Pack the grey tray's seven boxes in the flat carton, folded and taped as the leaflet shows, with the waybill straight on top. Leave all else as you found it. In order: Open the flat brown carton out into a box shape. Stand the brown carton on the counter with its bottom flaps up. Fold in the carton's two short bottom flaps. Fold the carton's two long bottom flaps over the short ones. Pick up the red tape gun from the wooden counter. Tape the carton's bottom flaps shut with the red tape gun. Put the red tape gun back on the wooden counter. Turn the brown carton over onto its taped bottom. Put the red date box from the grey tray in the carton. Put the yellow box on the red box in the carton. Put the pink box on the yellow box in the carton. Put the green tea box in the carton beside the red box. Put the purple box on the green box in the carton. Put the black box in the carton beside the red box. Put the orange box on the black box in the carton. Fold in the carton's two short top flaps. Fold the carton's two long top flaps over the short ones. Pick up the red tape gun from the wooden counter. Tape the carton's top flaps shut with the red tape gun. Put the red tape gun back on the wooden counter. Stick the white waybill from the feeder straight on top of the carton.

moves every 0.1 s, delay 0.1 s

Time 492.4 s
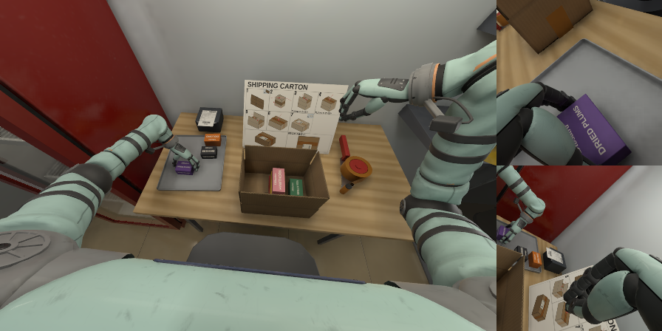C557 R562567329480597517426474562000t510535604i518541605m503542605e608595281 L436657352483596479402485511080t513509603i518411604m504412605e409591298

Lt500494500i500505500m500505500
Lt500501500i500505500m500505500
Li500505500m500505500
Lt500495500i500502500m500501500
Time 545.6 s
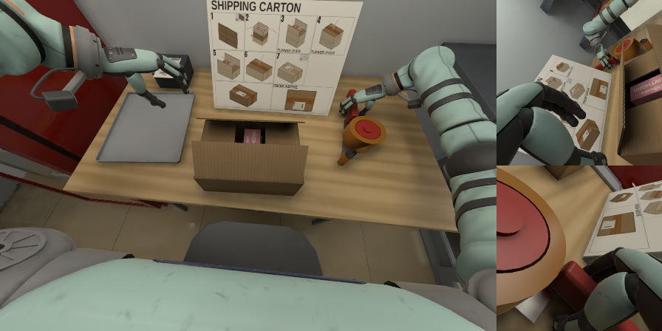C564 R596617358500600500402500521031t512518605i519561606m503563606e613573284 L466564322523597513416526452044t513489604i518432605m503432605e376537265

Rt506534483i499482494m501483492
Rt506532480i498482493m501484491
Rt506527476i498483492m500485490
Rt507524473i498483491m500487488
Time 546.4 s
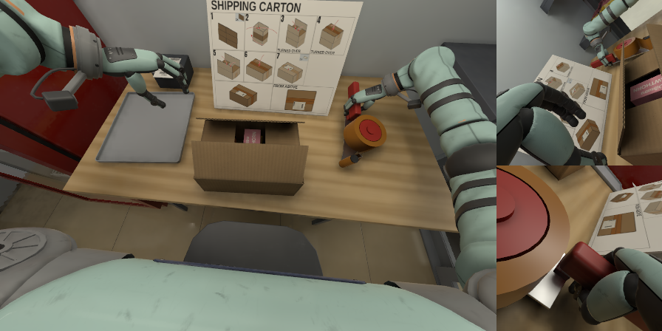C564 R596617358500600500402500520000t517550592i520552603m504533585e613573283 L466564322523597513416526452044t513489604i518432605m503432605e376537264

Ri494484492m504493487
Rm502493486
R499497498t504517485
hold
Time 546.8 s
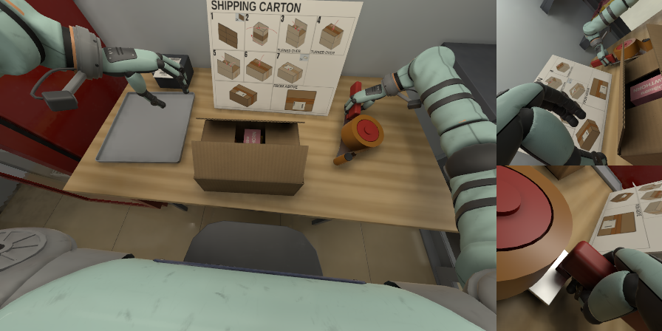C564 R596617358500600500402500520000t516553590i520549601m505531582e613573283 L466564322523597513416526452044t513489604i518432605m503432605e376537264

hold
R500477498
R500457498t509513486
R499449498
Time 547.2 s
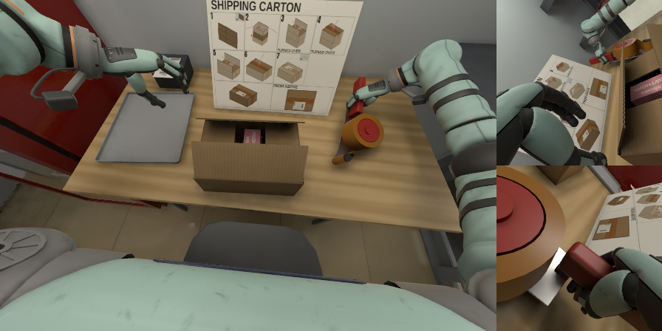C564 R596611357501600500402501520000t516555590i520551602m505531582e614571283 L466564322523597513416526452044t513489604i518432605m503432605e376537264

R498446497
R493447493500502502500
R487450488500505503500
R479453481500509504500
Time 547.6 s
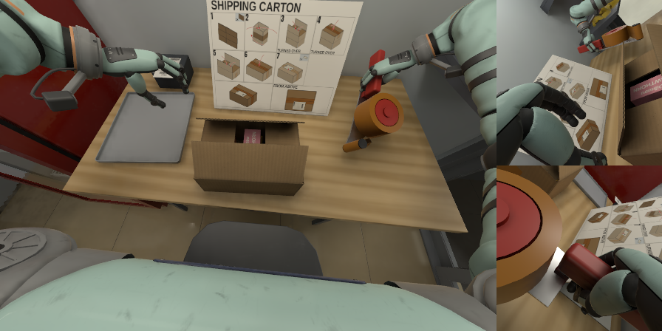C564 R594590356500600502403499523000t516555590i520551602m505531582e619562282 L466564322523597513416526452044t513489604i518432605m503432605e376537264

R471458474500513505500
R465463468500515506500
R462467465500516506500 L499498498
R461468464501516507500
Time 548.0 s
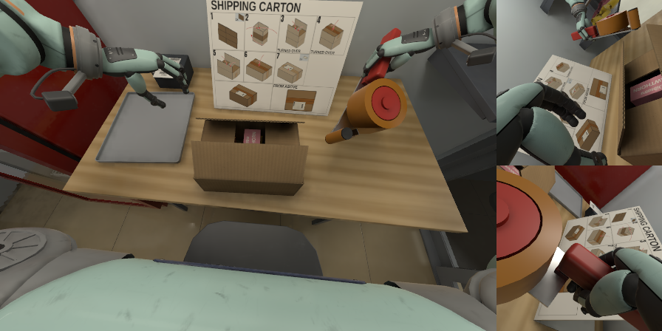C564 R583575346495600505408494539000t516555590i520551602m505531582e627558273 L466564322523597513416526452044t513489604i518432605m503432605e376537264

R463470467501515507500
R476481479500510505500
hold
R499498499498500502500
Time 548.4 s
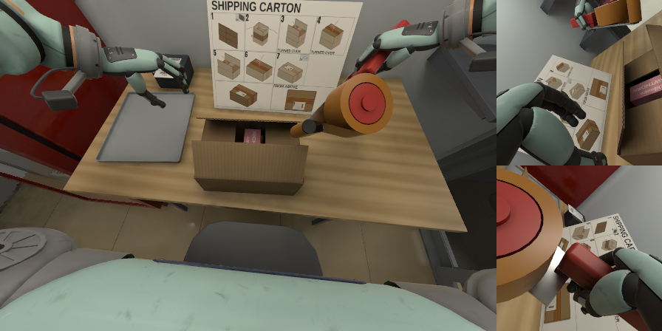C564 R569564334490599510419486557000t516555590i520551602m505531582e633552265 L466564322523596513416526452044t513489604i518432605m503432605e376537265

hold
R500497498
B496505500
R500497498498500501500 B490514501
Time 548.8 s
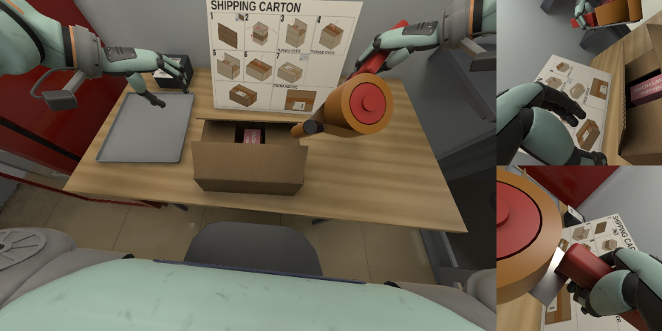C564 R568564334489599509419486557000t516555590i520551602m505531582e633552264 L466564322523597513416526452044t513489604i518432605m503432605e376537264

B482524502
B475532503
R493494495 B470540503
B466546503
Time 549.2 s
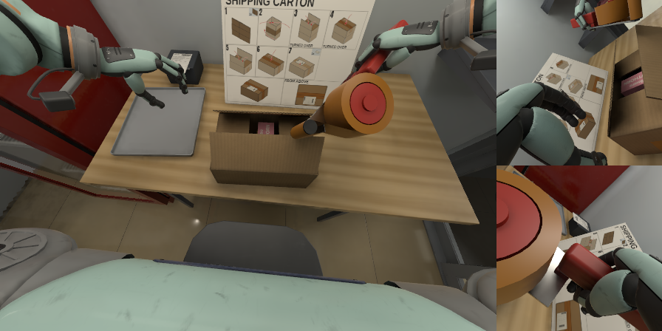C565 R567564333488599507419486557000t516555590i520551602m505531582e631552264 L465564321522597513416526452044t513489604i518432605m503432605e374536262

B463549504
B462550504
B463549504
B465546504
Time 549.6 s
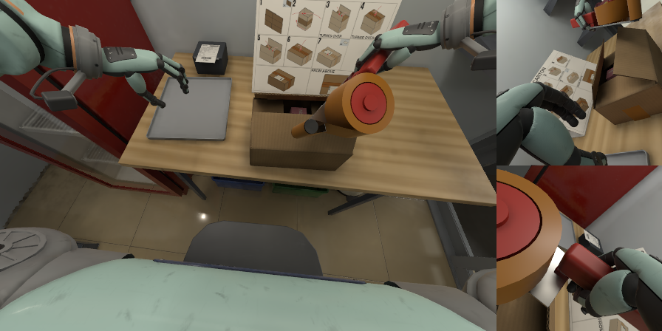C564 R568564334489599508419486557000t516555590i520551602m505531582e636552266 L466564322523596513416526452044t513489604i518432605m503432605e379537266

B468542503
B473536503
B479528502
B486518501
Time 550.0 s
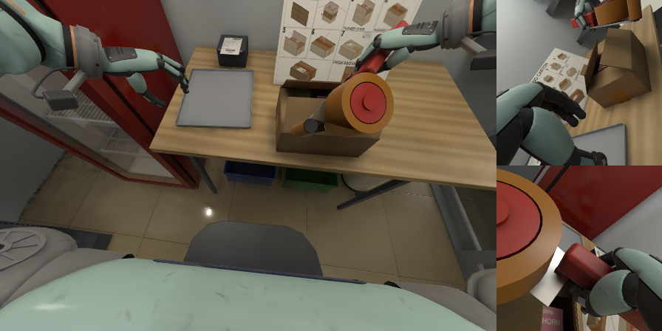C564 R569564334489599508419487557000t516555590i520551602m505531582e634552266 L466564322523596513416527452044t513489604i518432605m503432605e377537266

B494508501
hold
hold
hold
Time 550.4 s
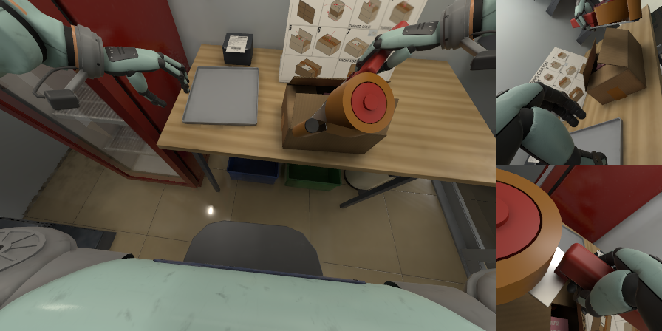C564 R569564334489599508419486557000t516555590i520551602m505531582e633552265 L466564322523597513416526452044t513489604i518432605m503432605e377537266

hold
hold
hold
hold
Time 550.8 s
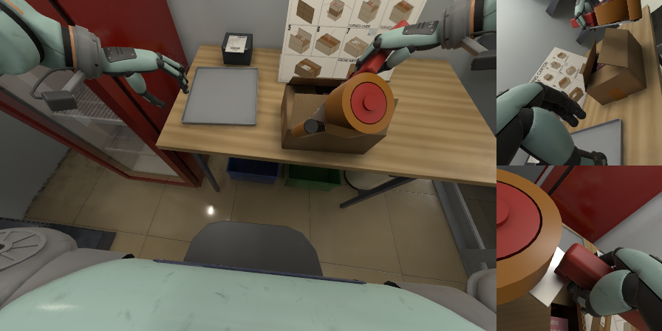C564 R568564334489599508419486557000t516555590i520551602m505531582e633552265 L466564322523596513416526452044t513489604i518432605m503432605e376536265

hold
Lt502499500i500498500
Lt520489500i501490500m500493501
Lt540470491i502472494m500477502
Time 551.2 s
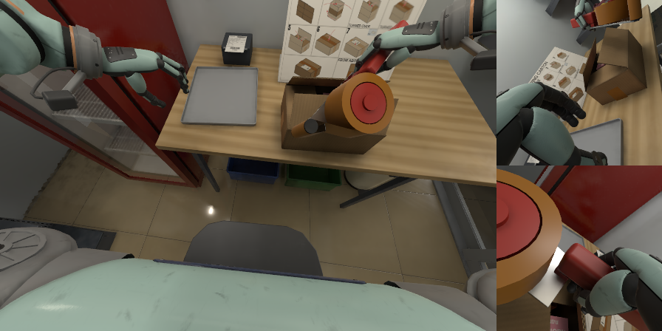C564 R568564334489599508419486557000t516555590i520551602m505531582e632552265 L466564322523597513416526452044t514489605i518431605m503432605e376537264

Lt544451477i504457484m500458495
Lt525441464i504460479m500447480
Lt498446463i503474482
Li501488489
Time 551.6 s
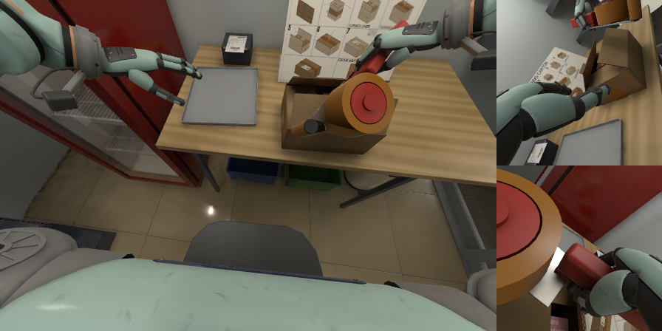C564 R568564334489599508419486557000t516555590i520551602m505531582e633552265 L466564322523597513416526452039t562438580i522388590m503384597e376537265

Lt488484489i501495494m501493493
Lt492495499i500497497
R506495506501505502500 L508501500501498500500
R522492526505516507500 L529506505502493499500t498499500
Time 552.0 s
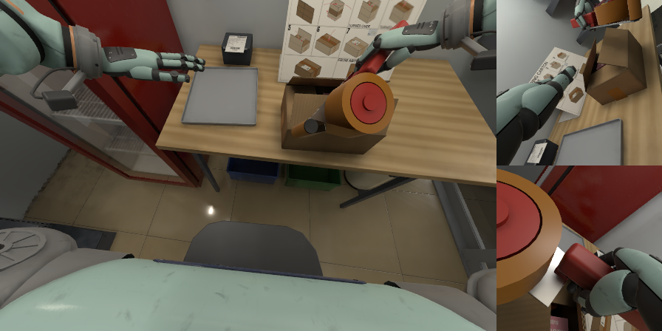C564 R569564334488599508419486558000t516555590i520550602m505531582e633552265 L466564322523597513417526451025t548413563i522379582m504372586e376537265

R536490541508525511500 L548509510502488498500t498499500i500500499
R545491543510527510500 L557510512503487497500t501500500i500501500
R550491539512526509500 L558509511504487497500t499500500e548533563
R552489533514524507500 L557508509505487497500i500501500
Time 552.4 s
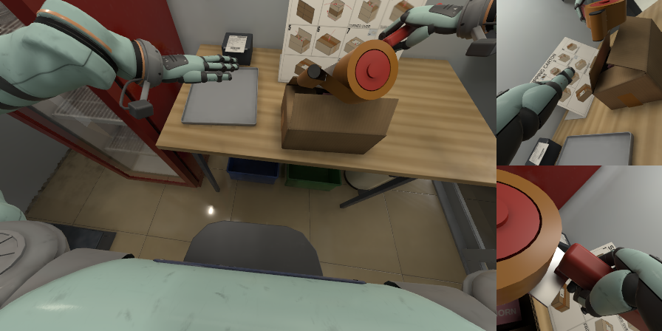C564 R585561352482595526447468578000t516555590i520550602m505531582e634554262 L487569327522596519426530439024t547413563i522381583m504371586e386547285

R554488527516522504500 L556508509505486497500i500501500
R556488522517520502500 L555509509505486497500i500501500
R558488517517518501500 L555510509505487497500t501500500i501497496
R559488512518517499500t511513486 L555510510504487497500
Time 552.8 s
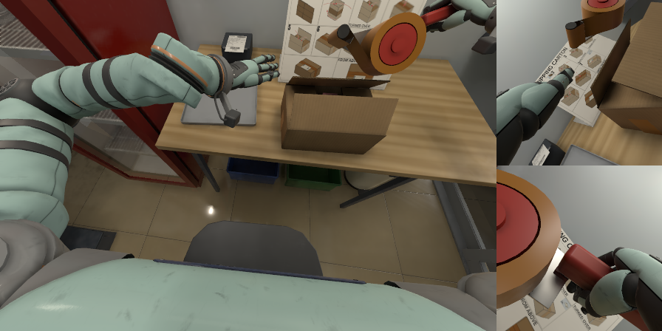C564 R609556365489584553475446581000t516555590i520550602m505531582e635558258 L511573333521593529442536427022t546413563i522384587m504371586e412557308

R560488506519515497500e500519491 L555510511504486497500
R561488500520512494500e499521490 L555511510504487497500
R560489493520509491500e501515487 L553512509504487497500i500497496
R558489485521506487500e499519487 L550515508504488497500
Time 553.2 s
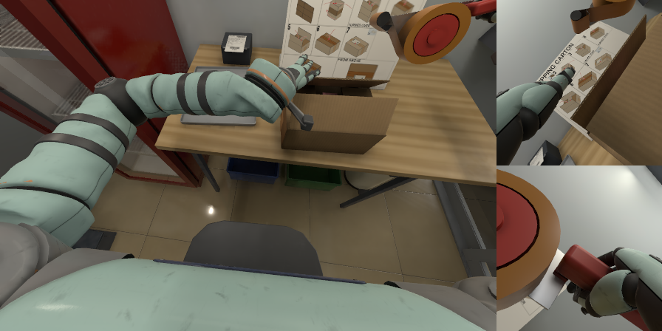C564 R636552368506566575484426566000t516554590i520550602m505531582e635565252 L536579338518591537459541419023t547413563i523382585m504371586e442563315

R555493475520502484500e487542498 L540521505504491497500
R550503464516495480500e478552507 L523529500
R538517456511488478500e481538505 L508534496501499499500
R522528454505484481500e492519495 L501534494i500501500
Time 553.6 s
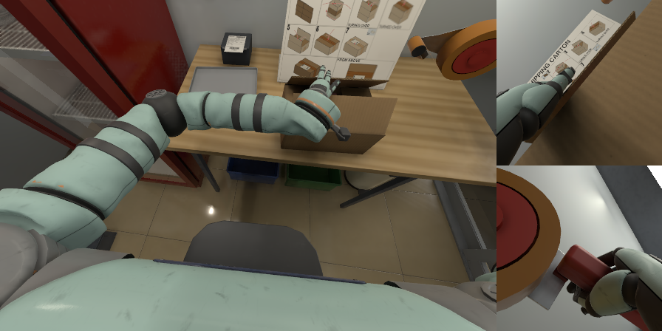C564 R660552357518541590461419544000t516554590i520550602m505531582e630580250 L550590340516589543469545417024t547413563i522381584m504371586e461568313

R509535460500485486500e498510489 L499532493i500499498
R497541477499490494500e494515491 L499529494i500499498
R488543492499495500500e488521495 L499524495
R483543499499498502500t512514485e484524497 L498523496i501499497
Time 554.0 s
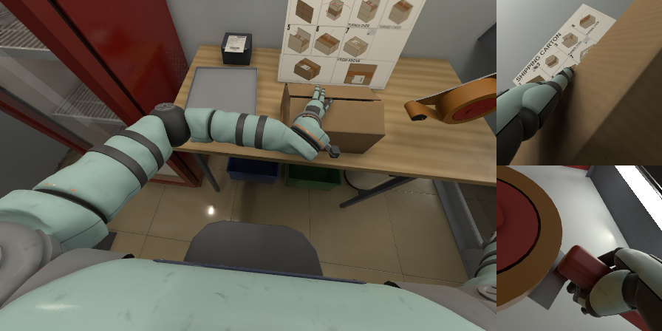C564 R664566344509536593441427534000t516554590i520550602m505531582e628588247 L551601339516588544469547417023t546412562i522380583m504371586e462575311

R484536500499500502500t511514485e485521498 L497519497t501501501i501499498
R491517499499500502500e492510499 L498511497i501502501
R497502499t512514484e499501501 Lt501502502i500500499
Rt511515484e501498501 Lt502502502i500503501m499501501
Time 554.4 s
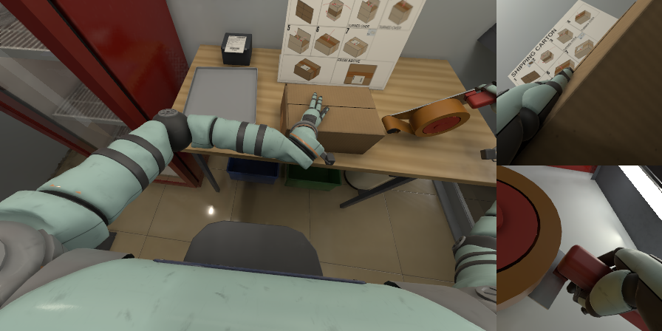C564 R658582344507537593442426534000t516554590i520550602m505531582e622597245 L551607337517588544470547417024t546412562i522379581m504370585e462578310

R499497499 Li500501498
R499497498500500501500 Li500502500m499502502e501508496
Lt503502501i500501499e501525487
Le502538479
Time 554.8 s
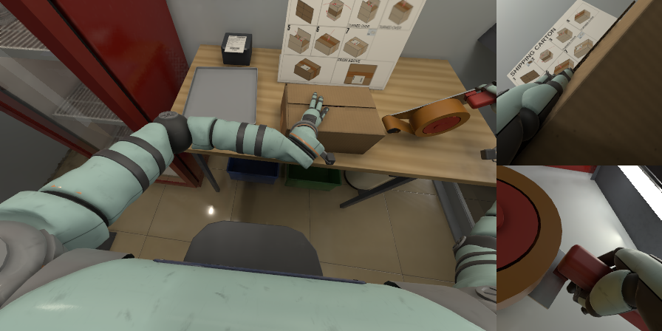C564 R658582344507537593442426534000t516555590i520550602m505531581e622597245 L551607337517589543470546417026t546412563i523378578m504369583e462579309

Li501502502e504541473
Lm499503504e507539470
R499497499 Li500502503e509535468
Rt510515484 Lt502501501i500503504m499504505e508525475
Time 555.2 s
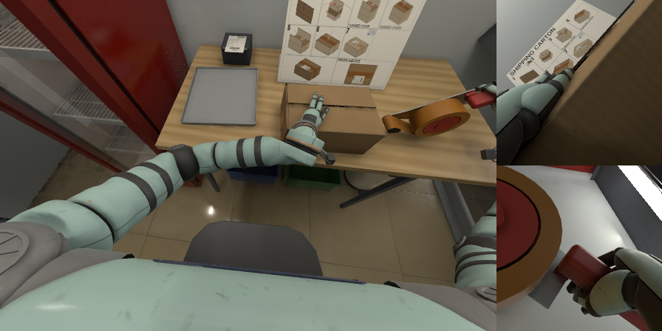C564 R658582344507537593442426534000t516555590i520550602m505531581e622597245 L551607337517589542469546416026t546413563i523378577m504369583e463595298

Lm499505506
Lt503501501i500503505m499506507
Lt503502501
Lt503502501i501503505m500506507
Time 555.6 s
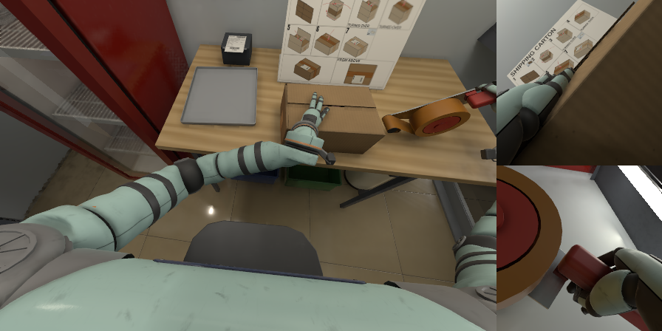C564 R658582344507537593442426533000t516555590i520550602m505531581e622597245 L551607337517589543470546417026t547413563i522378579m503370584e465601292

Lt503502501
Li501503504
Lt502501500i501504505m500505505
Lt501501500i500503504
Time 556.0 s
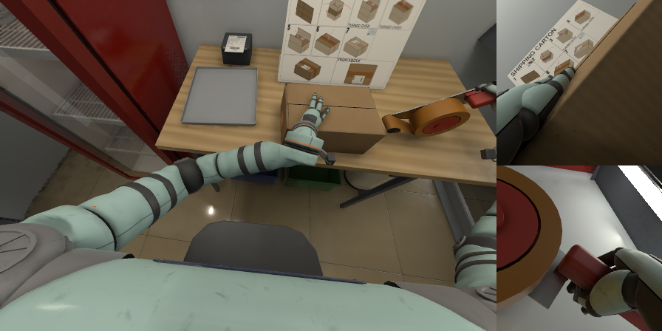C564 R658582344507537593442426534000t516555590i520550602m505531581e622597245 L551607337517589543470546417025t548413563i523379581m504371585e465601292

R495500500500501500500
R488505501499504498500
R483507502499506497500 Lt503501501
R482506501499505498500 Lt504502501
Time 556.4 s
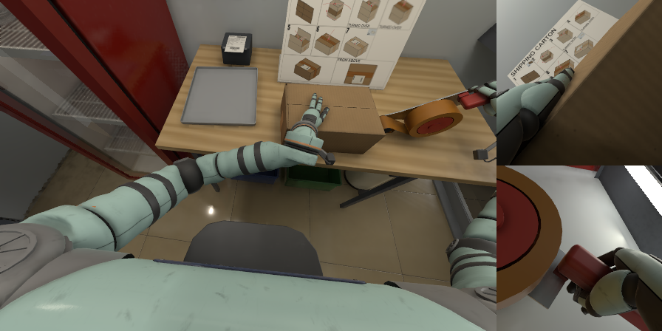C564 R655584345511537592442427536000t516555590i520550602m505531581e620599244 L551607337517589543470546417024t546413562i523380582m504371586e465601292

R483503501500503502500
R487501500501502510500 Lt501501501
R491499500501502512500
R495499499500501507500
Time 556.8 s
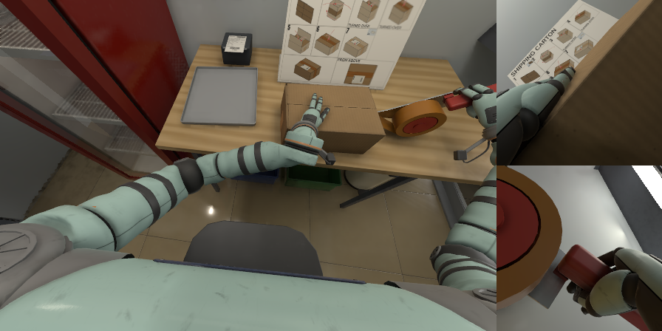C564 R650586345514537592447425539000t516555590i520550602m505531581e616605241 L551607337517589543470546417025t547413563i523380582m504371586e465601292

Li500502502
Lt501500500
Li500501501
R498497500499501503500 Li500502502
R497497500498502508500e503498496 Lt500500501
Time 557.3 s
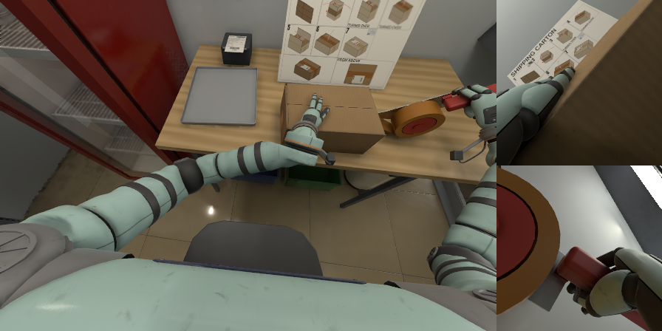C564 R649586345513538592451422539000t516554590i520550602m505531581e615606241 L551607337517589543470547417025t547413562i522380582m503371586e465601292

R496497500498502510500 Lm501504504
Lt500501501i501502502
R497497500499500503500t513516483 Lt499500501
Rt514516483
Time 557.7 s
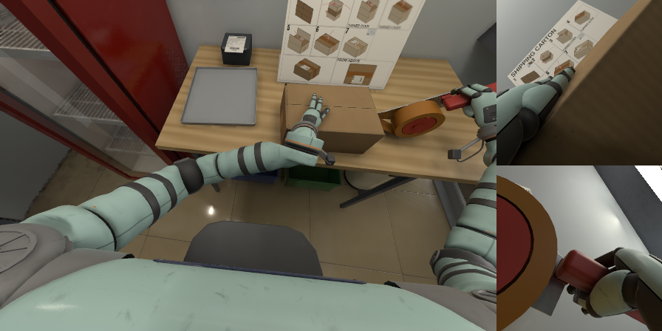C564 R648587346511540591459419541000t515554591i520549602m505531581e615605239 L551607337517588543470547417024t547413562i522380581m503372586e464601292

Lm501504505
R498497498501502504500 Li501502502
R498497498502505508500 Lt501501501m502504504
R498497498503506509500 Lm502504504
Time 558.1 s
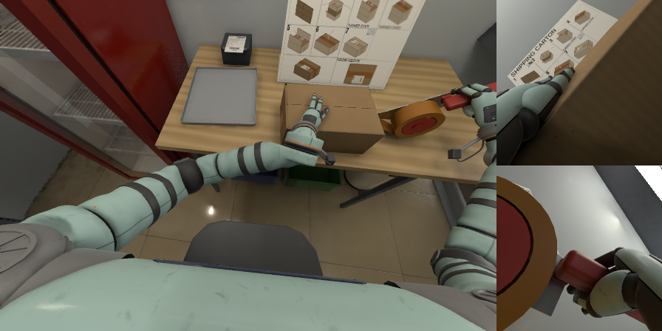C564 R648587346511540591460418541000t515554591i520549602m505531581e615606239 L551607337517589543470547417024t547413562i522380581m503371586e464601292

R497497499502504507500 Lm502503504
R497497499t515516482
Rt516516482
R497497500 Lt500501501m502503503
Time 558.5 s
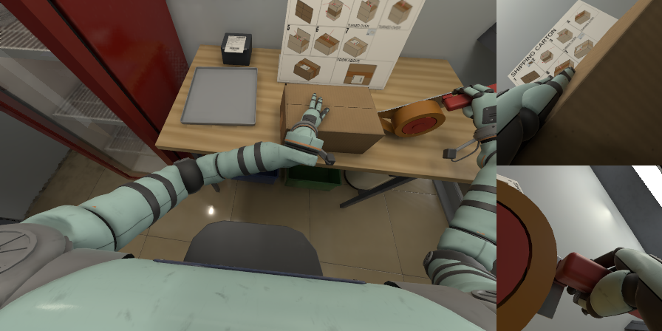C564 R648587345513539591467415541000t515553591i520549601m504531581e613608239 L551607337517589543470547417025t547413563i522380581m504371586e464601292

R497494500 Lm501504504
R497488500 Lm501503503
R497484500500502503500 Lt501500500i501502503
R497482500501502503500 Lt499500500
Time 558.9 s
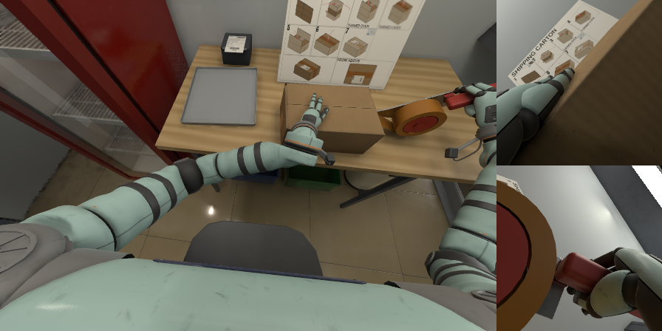C564 R648585345513539591466415541000t515553591i520549601m504531581e614607238 L551607337517588544470547417024t546413563i523380581m504372587e464601292

R497482499 Lt500500501i501502502m501502502
R497481500 Li501501501
R497480500500501501500 Lt501501500m501502501
R498478499500500497500 Lt501500500i501501501m501502501
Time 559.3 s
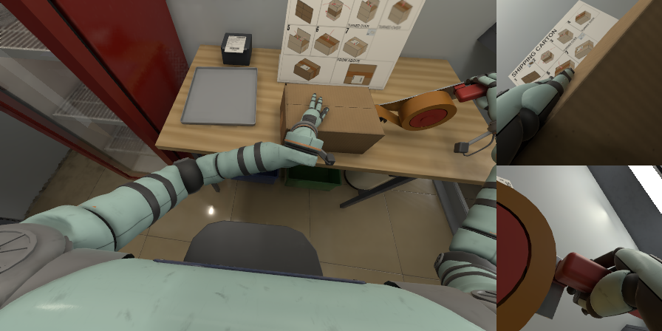C564 R648579345514538591466415540000t515553591i520548601m504531581e617604238 L551607337517588544470547417024t546413563i523380582m504372587e464601292

R498474499499499495500 Lm501502501
R498470499499499494500e517481499 Lm501502501
R494467499498499490500t517515482e518478498 Li500501501m501502500
R485464500497498484500e519475498 Lm501501499
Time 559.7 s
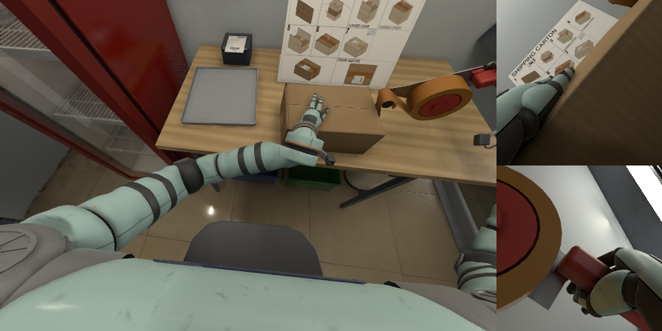C564 R648568345516537591457419541000t516554590i520549602m505531581e623598237 L551607337517588544470547417024t547413562i523380582m504372587e465601292

R475462501497497480500e520471497 Lm501501498
R469464502497497476500e519469498 L497504501i500502502m501502499
R466467502496497474500e518467500 Lm500499497
R464471502496497473500e516466502 Lm500501501
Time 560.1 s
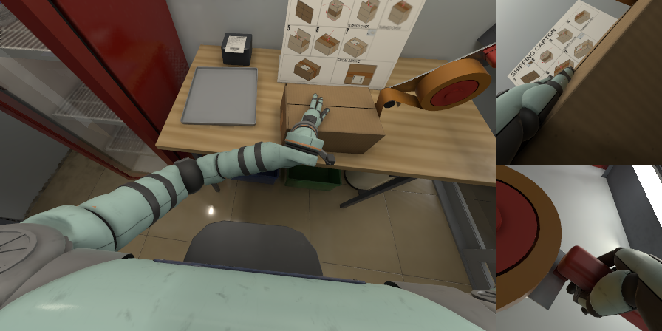C564 R639553346525535590433438542000t516554590i520549602m505531581e631586236 L551607337517589543470546417025t547413562i523379580m505371584e465601292

R462475503496497473500 Lt500501501m500501502
R460479503495497473500 Lm499501503
R467485501496498478500 Lt500501501i499503504m499500503
R483492500498499490500 Lt500501501i499503504
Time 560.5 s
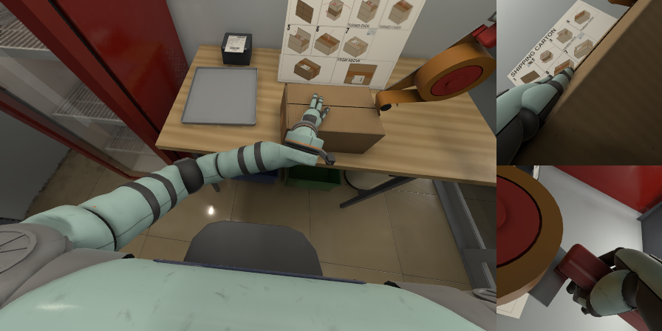C564 R624543348535528590413474542000t516555590i520549602m505531581e637570237 L551607337517589543470546417025t546413562i523379580m505371583e465601292

R495497499499499498500t515514482 Lt499500501m499501503
hold
Rt514515483 Lm499501501
Rt513515483 Lt500501501m500502502
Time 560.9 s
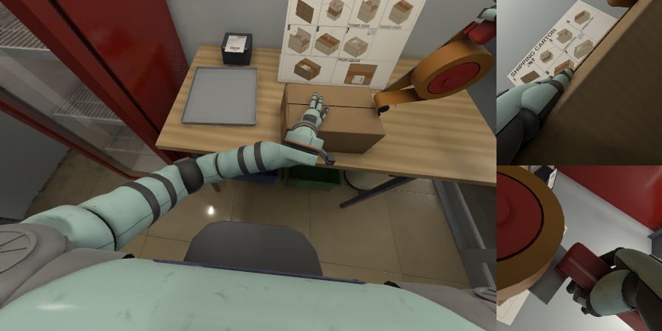C564 R620541348537525590410484541000t516555590i520549602m505531581e638567238 L551607337517589543469546417025t546412562i523379581m503370585e465601292

Lt501501501
R497498500t512515483 Li499503503
R496498501499500500500 Lt500500501m500502502
R497498500 Lt500501501m500501500
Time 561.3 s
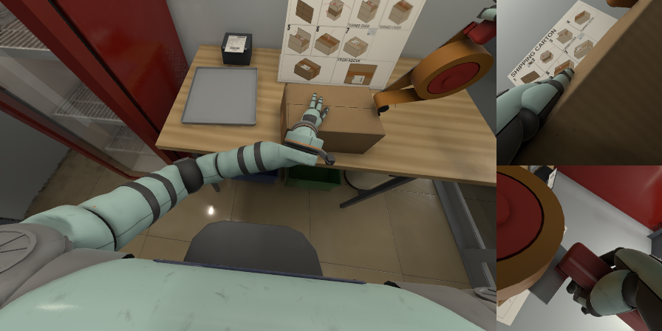C564 R620541348536526590410483541000t516555590i520549602m505531581e638567238 L551607337517588543469547417024t546413563i523380582m503371586e465601292

Lt501501501
hold
Lm501500499
R498505499500500499500 Lm501500499
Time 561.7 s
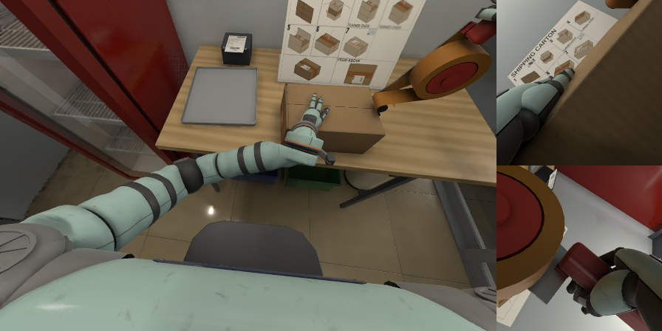C564 R619541348536526589410484541000t516555590i520549602m505531581e638566238 L551607337517588544469547417024t546413563i522380582m503371586e465601292

R496514500501501497500 Lm501501499
R496512500 Li499502502m500501499
Lt501501500m500501498
Rt513515483 Lm500500497
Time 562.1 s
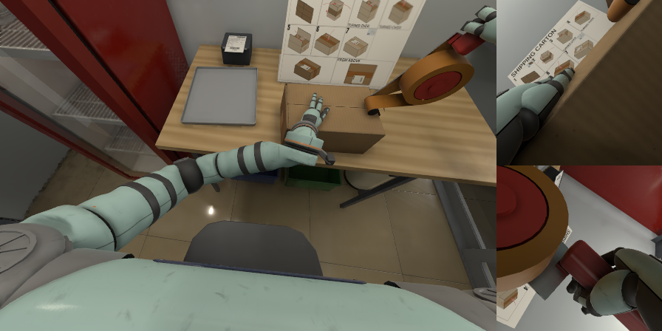C564 R618546348538524589410486542000t516555590i520550602m505531581e637570238 L551607337517588544469547417024t546413563i522380582m504371586e465601292

R499498499 Lt501500500m501499497
Lt503501500i499502502m501499496
Rt512515483 Lm500499500
L498504500t500501501
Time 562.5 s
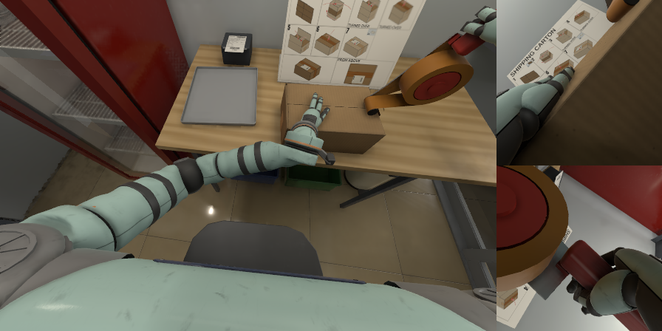C564 R618546348538524589410486542000t516555590i520550602m505531581e637570238 L551607337517589543469546417025t547413562i523380581m504370583e465601292

R499499499t511515484 Li499502503m499499500
Lm500501503
Lt500500501
hold
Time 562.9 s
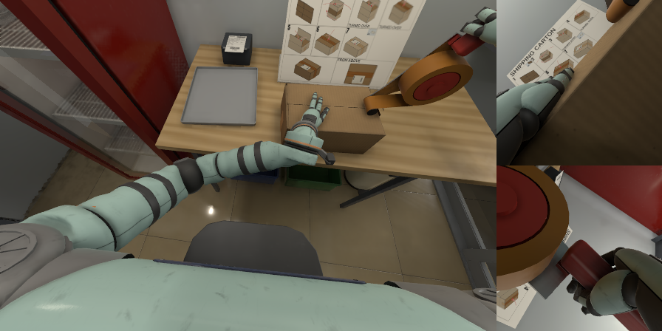C564 R619546348538524589410486542000t516555590i520550602m505531581e637570237 L551607337517589543469546417025t546413562i523379581m504369583e465601292

R499498499
R499498500499500495500 Lt501501501
R497497500496498483500 Lm500501501
R496497500495496478500 Li500502502
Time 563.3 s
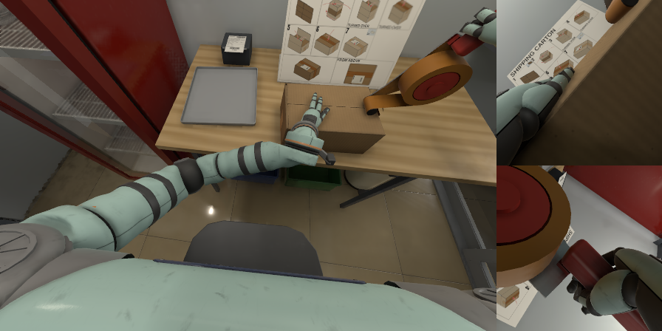C564 R619546349539523589409492542000t516556590i520550602m505531580e637570238 L551607337517589543469546417025t547412562i522379581m504370585e465601292

R497498500497497487500t513515484
Rt515515483 Li500502502m500500499
R500501499499500498500 Lm500501500
Lm500501501
